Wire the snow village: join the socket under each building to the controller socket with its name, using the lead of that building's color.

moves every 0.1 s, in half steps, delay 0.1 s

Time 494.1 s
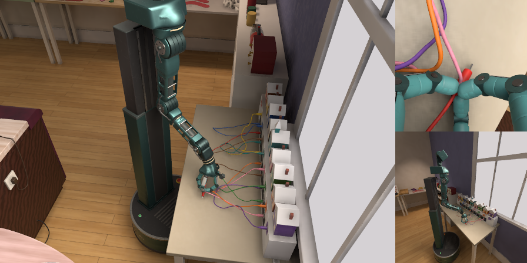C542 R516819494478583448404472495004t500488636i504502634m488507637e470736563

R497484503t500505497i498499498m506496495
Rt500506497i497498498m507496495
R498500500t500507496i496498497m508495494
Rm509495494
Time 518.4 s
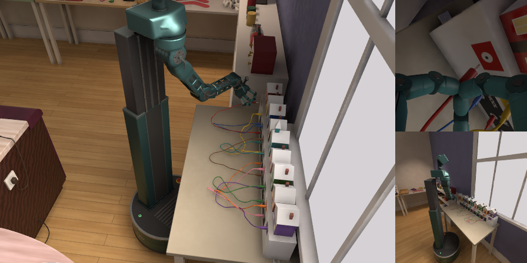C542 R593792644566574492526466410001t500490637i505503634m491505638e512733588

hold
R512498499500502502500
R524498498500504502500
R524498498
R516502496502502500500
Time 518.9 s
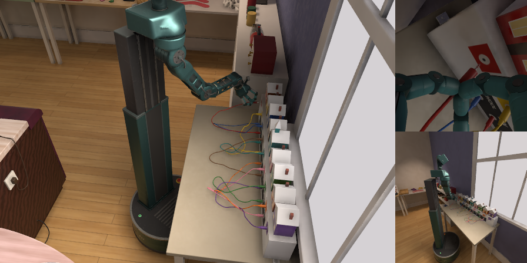C542 R595792644566575491525467409001t500490637i505503634m491505638e514732589

R509504496
R507504496
R506500499
R508498500
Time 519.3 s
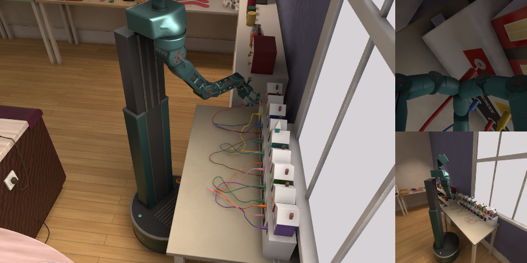C542 R598793643566575491525467409001t500490637i505503634m491505638e516730589

R508500498
R508498498
R508498498t500509493i492496494m512493490
Rt500510492i491495493m513492489
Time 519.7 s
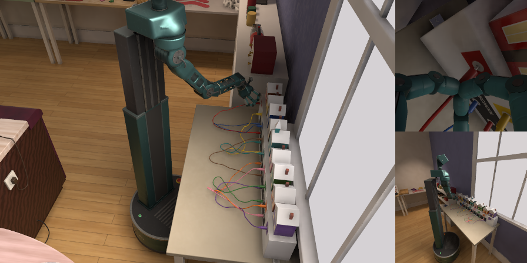C542 R599793643566575491525467409001t500490637i505503634m491505638e516730590

Rt500511492i490494492m514492488
hold
hold
R506498501498498492500t500513490i488493490m516491485
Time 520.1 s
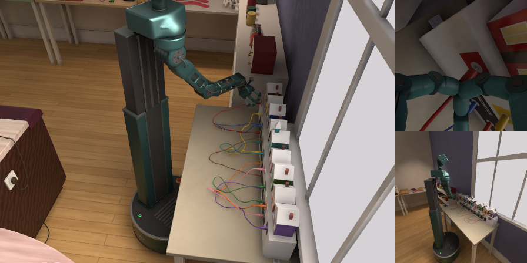C542 R599793643566575491525467409001t500490637i505503634m491505638e517730590

R510498500498498484500t500515488i486492487m519489482
R514498497497498480500i485492487
R517496496497498480500
R526494496499498486500
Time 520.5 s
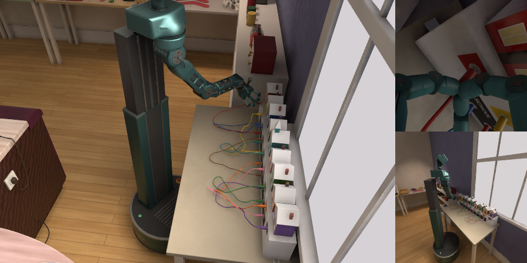C542 R600793643572569491523464410001t500490637i504503634m491505637e515731589

R533490494
R537488493
R543486490
R543488490
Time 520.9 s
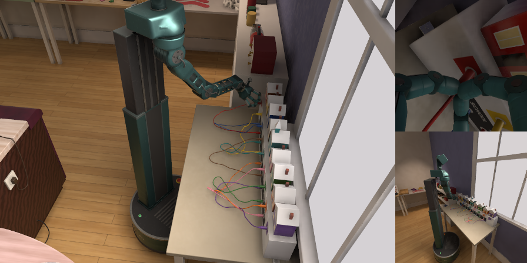C542 R601793643574566491523462410001t500489637i504502633m490506637e515731589

R541490490
R521494495
R502498500
R500500500
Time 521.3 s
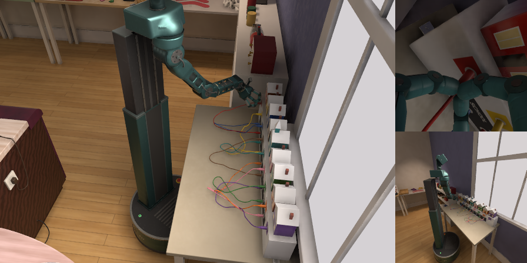C542 R601793643575566491522462410001t500489637i504502633m490506637e516731589

R500500498
R500498500500500498500
hold
hold
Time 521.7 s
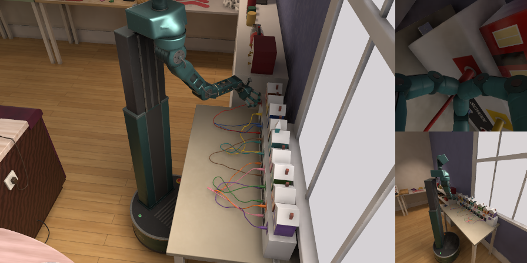C542 R601793643576565491521462410001t500489637i504502633m491505638e514732589

Rt500513491i490494492m516491486
R500500500t500512492i491495493m515492488
Rt500505495i498499497m508495492
Rt500492499i511506501m495503497
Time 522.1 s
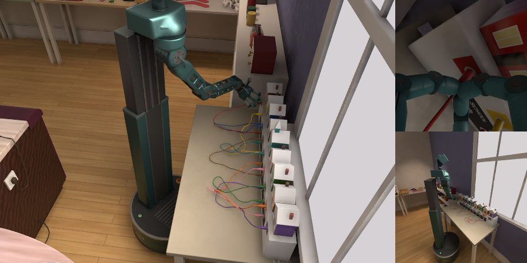C542 R601792643576565491521462410001t500489637i504502634m490505638e514732589

R498500499t500484499i519511502m486508498
R496498499t500481501i519511503m484509499
R494494499t500488501m488507501
R494488501t500496500
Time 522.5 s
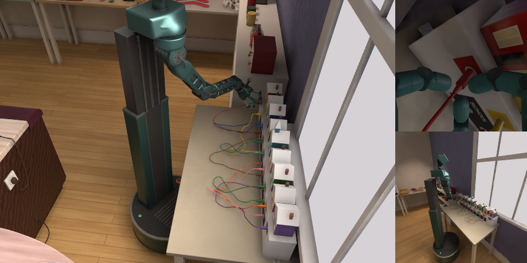C542 R601792643576564491522462410034t500473637i521512636m478513635e513732589

R488478501
R478468501
R454458505m500500501
R428450507
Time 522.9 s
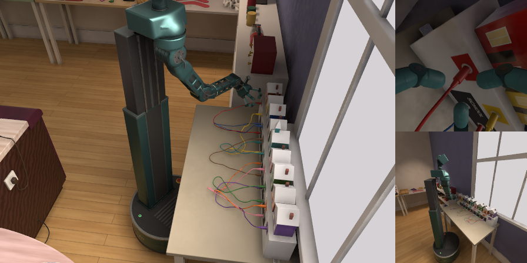C542 R598788643576564491522462410040t500472637i524514636m475514636e511734587

R408438512
R400430512
R406432511
R418440508
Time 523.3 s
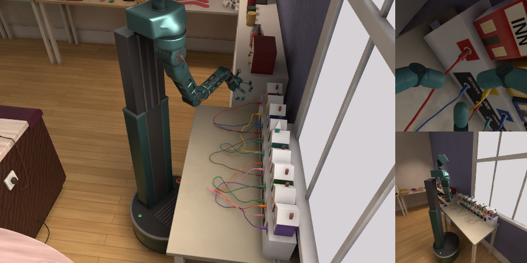C542 R581776645576565492522462410040t500472637i524514636m475514637e500739583

R436452508
R450464506
R472480505
R490492502
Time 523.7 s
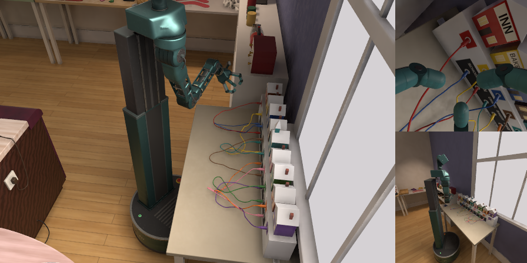C542 R566765647576564491522462410040t500472637i524514636m475514637e494741582

hold
hold
hold
hold
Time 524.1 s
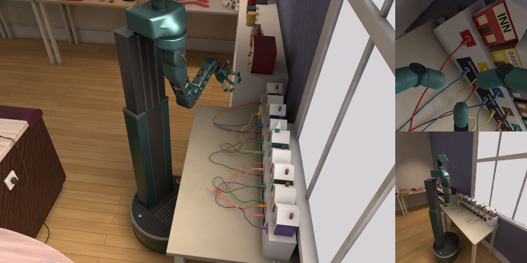C542 R566765647576564491522462410040t500472637i524514636m475514637e494741582

hold
R502500500
hold
hold
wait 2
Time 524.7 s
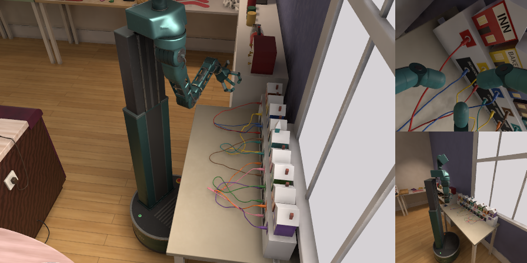C542 R566765647576564491522462410040t500472637i524514636m475514637e494741582

hold
hold
hold
hold
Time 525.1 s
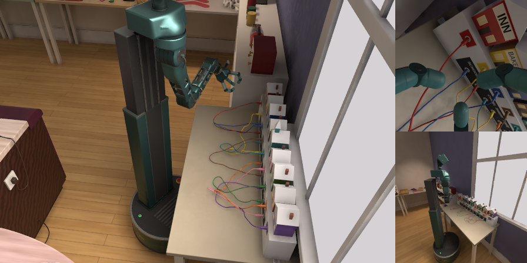C542 R566765647576564491522462410040t500472637i524514636m475514637e494741582

hold
hold
hold
hold
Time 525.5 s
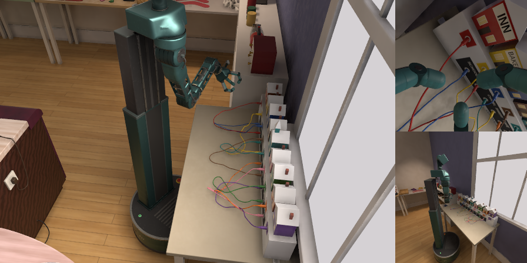C542 R566765647576564491522462410040t500472637i524514636m475514637e494741582

done
